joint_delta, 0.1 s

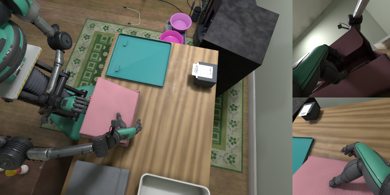R joints 40 28 -32 76 67 -64 40, 576 -101 935, -23 73 -65, 93 -2 -36, 93, tips 18 -7 125, 21 101 126, 4 101 125, -12 102 121, -28 101 104. L joints 19 7 -85 93 -79 -84 93, 373 -115 928, 86 -1 -52, -52 0 -86, 27, tips 14 -28 123, 21 -71 125, 4 -69 124, -12 -73 121, -27 -75 109. Torso joints 333. Base. Camera 679 -238 1703, -5 32 -95, 98 21 2

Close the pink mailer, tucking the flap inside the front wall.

R447518507560475565488492t493508501i500500500m500500500r500500500l500500500 L494500504499515505494511t501508502i500499500m499493502r500500500l500500500 B500500500
